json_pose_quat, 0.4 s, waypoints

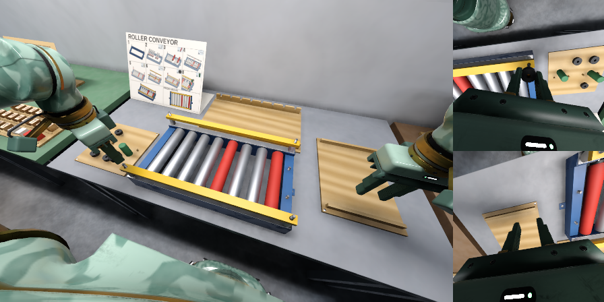R 399 -243 157, 1 -1 -100, 0 100 -1, 33. L 313 369 156, 0 1 -100, 35 94 1, 27. Base. Head 17 52. Camera 176 22 470, 59 18 -78, 30 -95 0
{"right": {"position": [0.399, -0.243, 0.157], "rotation": [0.004, 0.002, 1.000, -0.003], "gripper": 0.033}, "left": {"position": [0.313, 0.369, 0.156], "rotation": [0.001, 0.177, 0.984, 0.004], "gripper": 0.027}, "base": [0.000, 0.000, 0.000], "head": [0.302, 0.902]}

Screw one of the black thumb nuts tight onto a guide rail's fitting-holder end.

{"right": {"rotation": [0.005, -0.003, 1.000, -0.003]}, "left": {"position": [0.313, 0.369, 0.146], "rotation": [-0.002, 0.177, 0.984, 0.001], "gripper": 0.017}, "base": [0.000, 0.000, -0.001], "head": [0.300, 0.902]}
